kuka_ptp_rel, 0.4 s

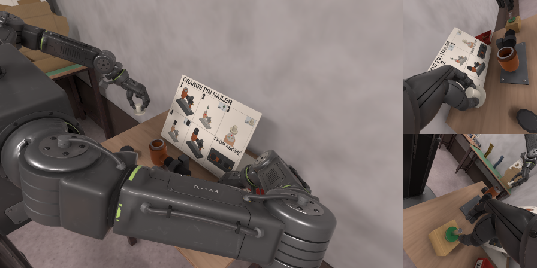R joints 74 56 -105 93 121 -53 -88, 436 -214 153, 0 0 -100, -26 97 0, 34, tips 13 16 105, 20 62 106, 6 63 105, -8 33 55, -18 33 50. L joints 97 73 -121 111 90 -30 -11, 471 276 229, -1 0 -100, -71 70 0, 18, tips 12 -23 104, 20 -51 106, 6 -54 105, -8 -36 47, -19 -35 42. Torso joints 869. Base. Camera 32 -501 795, 55 55 -63, 71 -70 1

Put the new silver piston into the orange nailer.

R: PTP_REL {A1 -3.98, A2 -2.12, A3 0.73, A4 -3.84, A5 0.20, A6 1.46, A7 -2.93}
R: GRIP(25.0)
R: SET_thumb({thumb_x -0.1, thumb_y 6.0, thumb_z 0.0})
R: SET_index({index_x 0.0, index_y -5.5, index_z 0.0})
R: SET_middle({middle_x 0.0, middle_y -3.6, middle_z 0.0})
L: PTP_REL {A1 0.02, A2 0.07, A3 -0.01, A4 0.08, A5 -0.07, A6 0.00, A7 0.04}
L: GRIP(2.8)
